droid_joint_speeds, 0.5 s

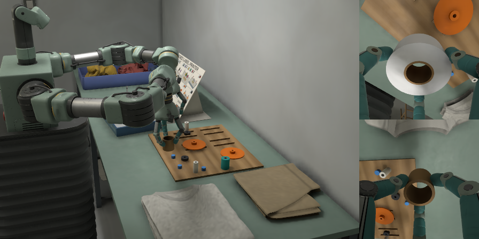R joints 98 44 -93 109 -126 114 61, 485 -227 182, 6 -7 -100, -83 55 -9, 37, tips 0 -25 146, 23 13 147, -24 15 146. L joints 92 13 -85 74 -130 118 6, 567 37 183, 0 0 -100, 96 -26 0, 83, tips 0 49 147, 43 -24 146, -44 -25 146. Torso joints 370. Base. Camera 96 -1569 866, 28 87 -40, 95 -31 0

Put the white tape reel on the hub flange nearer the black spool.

[0.00, -0.03, 0.00, 0.00, 0.00, 0.01, 0.02, 0.84, 0.000, 0.000, 0.000, -0.002, 0.000, -0.003, 0.000, 0.000, 0.000, 0.00, 0.02, 0.01, 0.02, 0.00, 0.00, 0.00, 0.52, 0.000, 0.000, 0.000, 0.000, 0.000, 0.000, 0.000, 0.000, 0.000, 0.000, 0.018, 0.141, 0.182]
